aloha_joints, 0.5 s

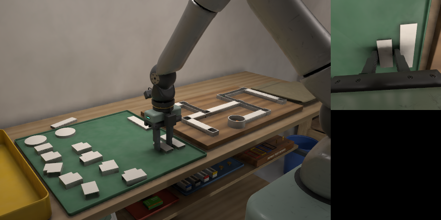R joints -13 37 -1 110 0 33 12, 512 103 19, -1 0 -100, 0 -100 0, 37. Torso joints 513. Camera -166 642 477, 72 -58 -37, -63 -78 1
[-0.224, 0.643, -0.010, 1.927, 0.007, 0.577, 0.211, 0.34, 0.513]

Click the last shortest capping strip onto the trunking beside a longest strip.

[-0.224, 0.644, -0.010, 1.927, 0.007, 0.576, 0.211, 0.18, 0.513]
